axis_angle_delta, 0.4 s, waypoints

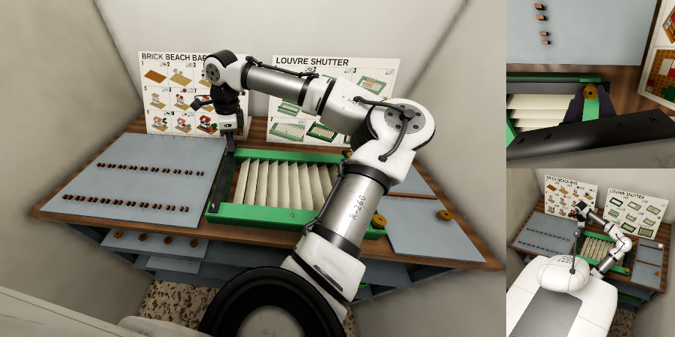R 667 188 892, 1 0 -100, 94 35 1, 25. Base. Camera 248 18 1240, 68 16 -72, 22 -97 0

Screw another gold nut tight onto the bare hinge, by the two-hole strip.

position: 0.0 0.0 0.0; rotation: 0.00 0.01 -1.00 18.9; gripper: 4.0
base: 0.0 0.0 0.0
